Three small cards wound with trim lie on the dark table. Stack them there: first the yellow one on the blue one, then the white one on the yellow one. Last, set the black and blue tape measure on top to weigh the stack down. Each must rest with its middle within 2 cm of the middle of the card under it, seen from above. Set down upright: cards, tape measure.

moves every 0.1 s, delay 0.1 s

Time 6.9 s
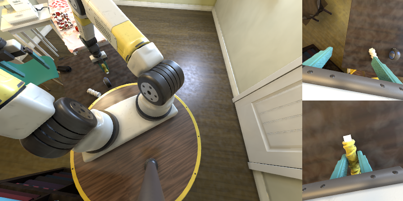C564 R402671406500600500584500554028e446537366 L344608345500600500588500547110e394490292

R525450505500509500500
R540458508500512500500
R552474511500513500500
R559488513500513500500
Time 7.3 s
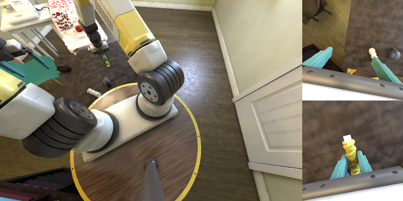C564 R415650409500600500591500542028e455520364 L344608345500600500588500547110e394490292

R563495514500513500500
R559499512499511499500
R553502510499509499500
R541502508500506500500
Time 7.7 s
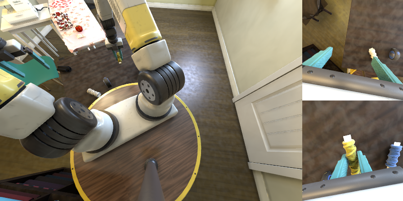C564 R440649415500600500597500525028e468512367 L344608345500600500588500547110e394490292

R527502505500503500500
R514501503
R506500500500501499500
hold
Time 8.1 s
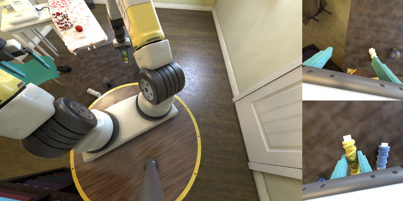C564 R450650417500600500598500521028e475511370 L344608345500600500588500547110e394490292

R500499499
hold
R504499499
R509500496500501500500
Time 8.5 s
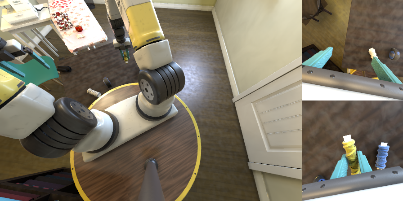C564 R450649417501600500598500520028e474511369 L344608345500600500588500547110e394490292

R520500493500505501500
R532500488500510501500
R544502484501513500500
R553504481501516500500
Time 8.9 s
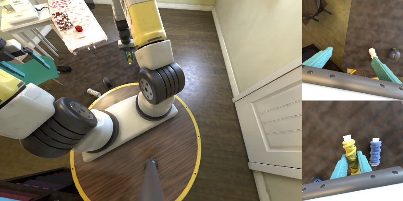C564 R460650413500600500600500510028e479508369 L344608345500600500588500547110e394490292

R549511481500514500500
R538522486499508500500
R522527491500503500500
R510524496500501500500
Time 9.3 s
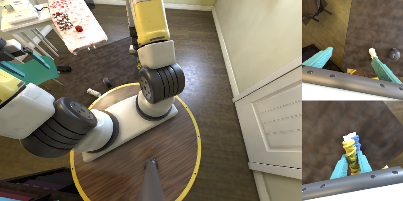C564 R479657407500600500600500493028e487507371 L344608346500600500588500547110e394490292

R502517498
R500512499
R500507499
hold
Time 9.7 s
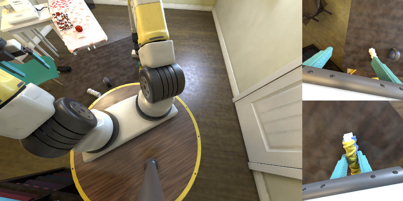C564 R480664406500600500600500493028e488513376 L344608345500600500588500547110e394490292

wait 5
R500500500
hold
hold
R500500499500500500538
hold
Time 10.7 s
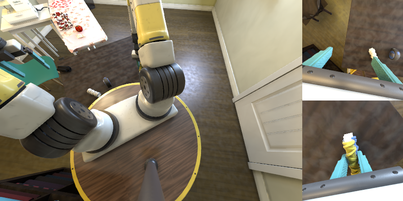C564 R480665406500600500600500493028e487513377 L344608345500600500588500547110e394490292

hold
hold
hold
hold
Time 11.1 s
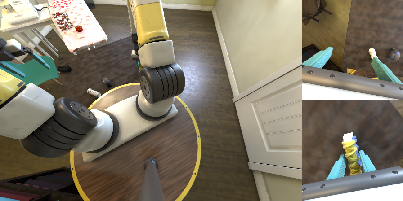C564 R480665406500600500600500493038e487513377 L344608345500600500588500547110e394490292

hold
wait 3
R501493500500500500518
R501484499
R500470499
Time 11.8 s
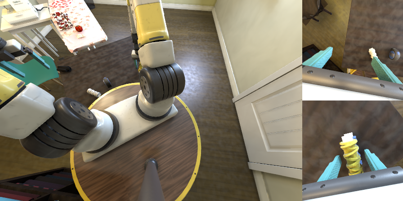C564 R480664406500600500600500493066e487513376 L344608345500600500588500547110e394490292

R496459496500499500500
R481459487500494500500
R465467477500489500500
R454482470500485500500
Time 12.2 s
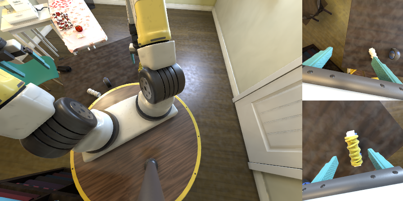C564 R476649403500600500600500497084e488501366 L344608345500600500588500547110e394490292

R449496467500482500500
R447505466500479500500
R447509466500477500500
R448510466500476500500
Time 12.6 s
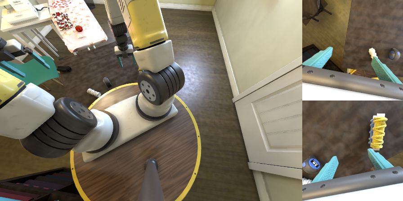C564 R455645390500600500597500523084e476498356 L344608346500600500588500547110e394490292

R447510466500475500500
R447510466500475501500
R447511466500475501500
R448511467500476500500
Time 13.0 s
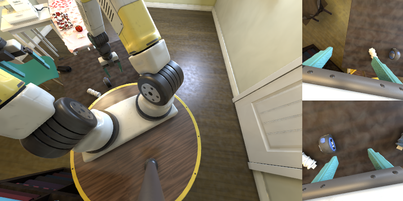C564 R431650375500600500582500557084e461502350 L344608345500600500588500547110e394490292

R448510467500477500500
R448510466500479501500
R449510467500481501500
R454509470500485501500
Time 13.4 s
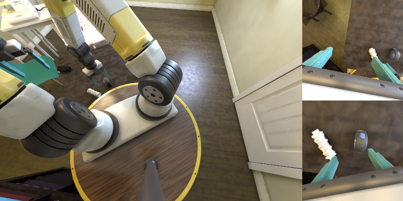C564 R408655361500600500557500582084e447509343 L344608345500600500588500547110e394490292

R461507475500488501500
R472505482500492501500
R483503489500496500500
R493501495
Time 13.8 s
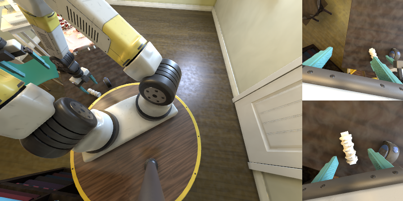C564 R391658350500600500541500591084e437516337 L344608346500600500588500547110e394490292

hold
hold
hold
hold
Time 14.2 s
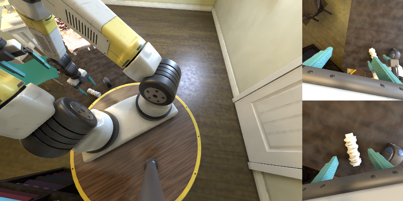C564 R389659349500600500540500592084e436517336 L344608346500600500588500547110e394490292

R502499500
hold
R502499500
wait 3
R501503500
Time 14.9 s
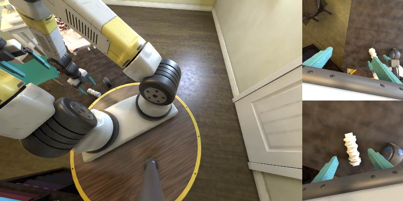C564 R389659349500600500540500592084e436517336 L344608346500600500588500547110e394490292

R501509500
R501518500
R501525500
R501527500
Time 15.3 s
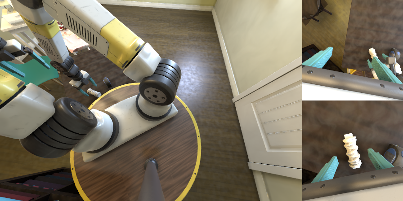C564 R389664349500600500540500592084e434520337 L344608346500600500588500547110e394490292

R501525500
R501518500
R501511499
hold
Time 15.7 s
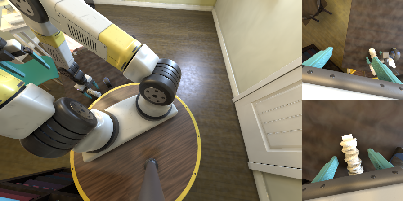C564 R389674349500600500540500592084e430528338 L344608346500600500588500547110e394490292

R501501500
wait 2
R501499499500500500460
R501499499500500500460
R501499499500500501460
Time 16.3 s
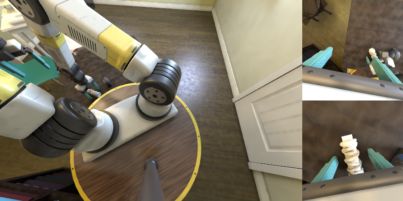C564 R389675349500600500540500592084e429529338 L344608346500600500588500547110e394490292

hold
R501499500500500500460
R501499500500500500470
hold
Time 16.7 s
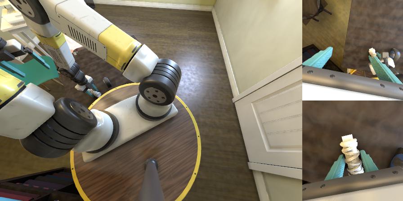C564 R389675349500600500540500592044e429529338 L344608346500600500588500547110e394490292

hold
hold
hold
R501499500
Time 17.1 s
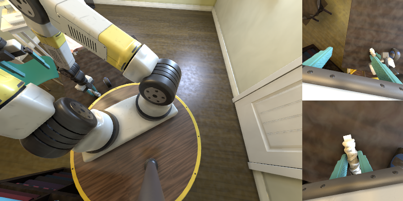C564 R389675349499600500540500592029e430529338 L344608346500600500588500547110e394490292

R501494500
R502486500500501500497
R503473500500503500500
R506461503500505500500
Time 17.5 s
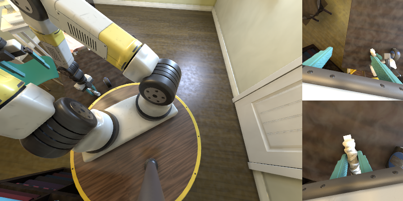C564 R389672349499600500541500591029e431527338 L344608346500600500588500547110e394490292

R516454510500509500500
R527454517500514500500
R537462524499517500500
R544472528499519499500
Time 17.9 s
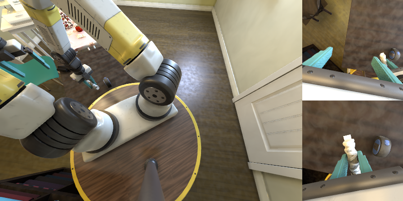C564 R396654353499600501553500585028e441511337 L344608346500600500588500547110e394490292

R548482531500521499500
R549489532500522500500
R551494532500523500500
R551496533500524500500
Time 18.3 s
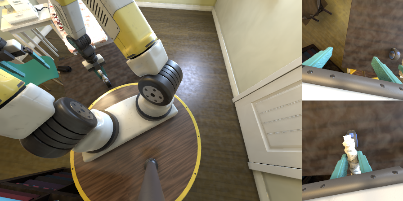C564 R418645368499600500579501561028e455502343 L344608346500600500588500547110e394490292

R551496533500523499500
R551496533500523499500
R551497533500522500500
R551498533500521500500
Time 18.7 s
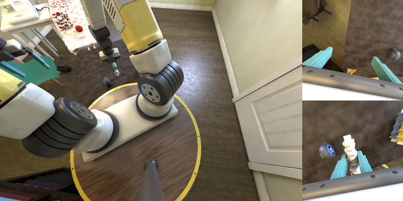C564 R440644383500600500595500530028e466498350 L344608346500600500588500547110e394490292

R551499533500520500500
R550500532500518500500
R545501528500514500500
R537502524500510499500
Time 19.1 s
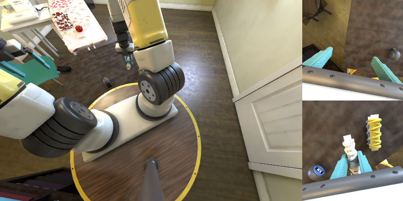C564 R461644397499600500600501502028e478498358 L344608345500600500588500547110e394490292

R526502517500506499500
R516502509500504500500
R507500504
R502499501501500500500
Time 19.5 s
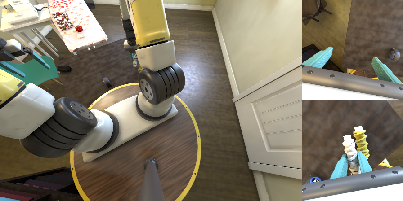C564 R471645403500600499600500493028e485500363 L344608345500600500588500547110e394490292

hold
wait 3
R500500499
R499500499
hold
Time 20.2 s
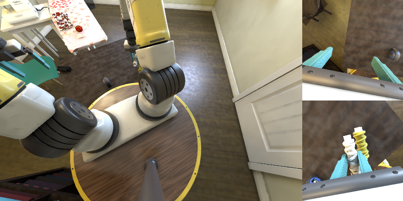C564 R471645404500600500600500493028e485500363 L344608345500600500588500547110e394490292

hold
hold
R506500500
R512501502
R519505504
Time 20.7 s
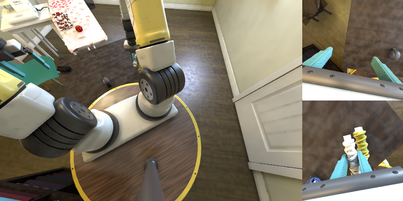C564 R471645404500600500600500493028e485500363 L344608345500600500588500547110e394490292

R522510504
R517513502
R508513501
R503511500
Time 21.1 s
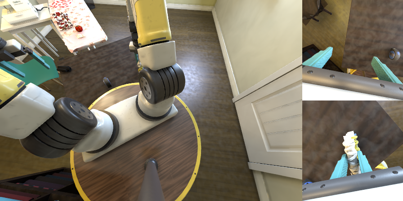C564 R479648405500600500600500493028e489502367 L344608345500600500588500547110e394490292

R501508499
R500504499
hold
hold
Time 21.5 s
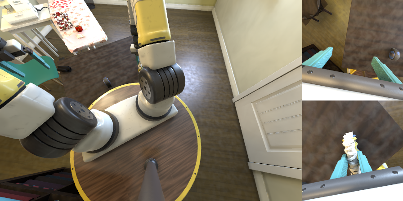C564 R480653406500600500600500493028e489504369 L344608345500600500588500547110e394490292

hold
R500500499499500500538
hold
R501500500500500500500
hold
